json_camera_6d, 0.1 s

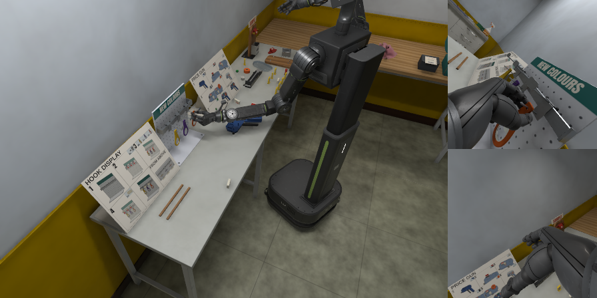R 329 -765 1629, -79 59 18, -30 -62 73, 81, tips 13 -10 103, 18 89 104, 3 90 105, -11 90 102, -24 88 86. L -159 -190 1574, -91 -32 27, 42 -61 68, 14, tips 13 -26 104, 20 -52 106, 5 -53 105, -8 -36 47, -19 -35 43. Base. Camera 1154, 0 -71 -70
{"right": {"position": [0.329, -0.765, 1.629], "rotation": [-0.540, -0.523, -0.659, -0.296, -0.615, 0.731], "gripper": 0.081, "thumb": [0.013, -0.010, 0.103], "index": [0.018, 0.089, 0.104], "middle": [0.003, 0.090, 0.105], "ring": [-0.011, 0.090, 0.102], "little": [-0.024, 0.088, 0.086]}, "left": {"position": [-0.159, -0.190, 1.574], "rotation": [0.058, -0.727, -0.685, 0.416, -0.606, 0.678], "gripper": 0.014, "thumb": [0.013, -0.026, 0.104], "index": [0.020, -0.052, 0.106], "middle": [0.005, -0.053, 0.105], "ring": [-0.008, -0.036, 0.047], "little": [-0.019, -0.035, 0.043]}, "base": [0.000, 0.000, 0.000]}

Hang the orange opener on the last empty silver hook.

{"right": {"position": [0.329, -0.765, 1.629], "rotation": [-0.539, -0.524, -0.659, -0.297, -0.615, 0.731], "gripper": 0.081, "thumb": [0.013, -0.010, 0.103], "index": [0.018, 0.089, 0.104], "middle": [0.003, 0.090, 0.105], "ring": [-0.011, 0.090, 0.102], "little": [-0.024, 0.088, 0.086]}, "left": {"position": [-0.164, -0.191, 1.575], "rotation": [0.049, -0.727, -0.685, 0.417, -0.608, 0.676], "gripper": 0.000, "thumb": [0.013, -0.037, 0.101], "index": [0.019, -0.047, 0.104], "middle": [0.005, -0.047, 0.102], "ring": [-0.008, -0.036, 0.047], "little": [-0.019, -0.035, 0.042]}, "base": [0.000, 0.000, 0.000]}
